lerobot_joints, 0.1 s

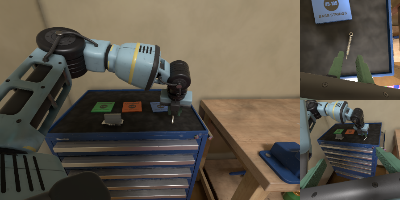R joints 102 34 -16 142 -88 81 32, 321 -74 293, 35 88 -32, 94 -35 5, 110. L joints -23 139 49 99 -89 70 83, 593 307 67, 36 22 -91, 51 -86 0, 28. Torso joints 398. Camera 183 63 371, 64 61 -46, 69 -72 0
{"right_j1.pos": 101.9, "right_j2.pos": 34.1, "right_j3.pos": -16.0, "right_j4.pos": 142.4, "right_j5.pos": -87.7, "right_j6.pos": 81.0, "right_j7.pos": 32.2, "right_grip.pos": 100, "left_j1.pos": -23.1, "left_j2.pos": 139.2, "left_j3.pos": 49.3, "left_j4.pos": 99.4, "left_j5.pos": -88.6, "left_j6.pos": 69.8, "left_j7.pos": 83.0, "left_grip.pos": 25, "t1.pos": 398.3}

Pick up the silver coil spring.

{"right_j1.pos": 101.9, "right_j2.pos": 34.1, "right_j3.pos": -16.0, "right_j4.pos": 142.4, "right_j5.pos": -87.6, "right_j6.pos": 81.0, "right_j7.pos": 32.2, "right_grip.pos": 100, "left_j1.pos": -26.0, "left_j2.pos": 138.9, "left_j3.pos": 48.2, "left_j4.pos": 99.2, "left_j5.pos": -91.4, "left_j6.pos": 67.3, "left_j7.pos": 84.4, "left_grip.pos": 25, "t1.pos": 398.3}
